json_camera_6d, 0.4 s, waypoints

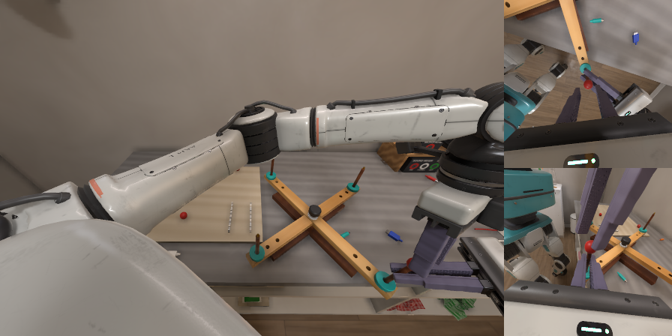R 312 222 356, -86 22 46, 24 -63 74, 9. L 315 168 303, 11 89 44, 90 -28 34, 37. Base. Head 36 40. Camera 529, 0 -76 -64
{"right": {"position": [0.312, 0.222, 0.356], "rotation": [-0.456, -0.747, -0.485, 0.238, -0.627, 0.742], "gripper": 0.009}, "left": {"position": [0.315, 0.168, 0.303], "rotation": [-0.429, -0.358, 0.829, 0.896, -0.285, 0.341], "gripper": 0.037}, "base": [0.000, 0.000, 0.000], "head": [0.620, 0.700]}

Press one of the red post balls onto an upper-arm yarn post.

{"right": {"position": [0.312, 0.224, 0.356], "rotation": [-0.454, -0.747, -0.485, 0.240, -0.627, 0.741], "gripper": 0.000}, "left": {"position": [0.314, 0.188, 0.323], "rotation": [-0.430, -0.360, 0.828, 0.896, -0.282, 0.343], "gripper": 0.037}, "base": [0.000, 0.000, 0.000], "head": [0.627, 0.700]}
